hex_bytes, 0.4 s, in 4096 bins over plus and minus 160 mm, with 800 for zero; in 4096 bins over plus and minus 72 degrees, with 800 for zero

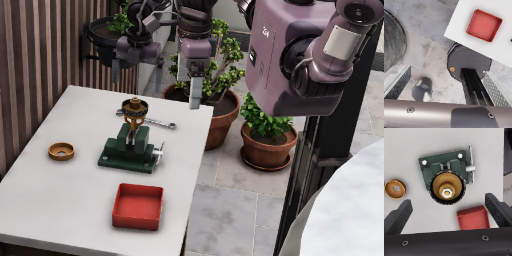R -79 783 1530, 0 100 0, 97 0 -23, 110. L 46 581 1126, 0 100 0, -21 0 98, 110. Base. Camera 1839, 5 51 86, 100 -9 0

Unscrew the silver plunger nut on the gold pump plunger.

8077E58D27FA806A650007FC8017FE800800800000800800800
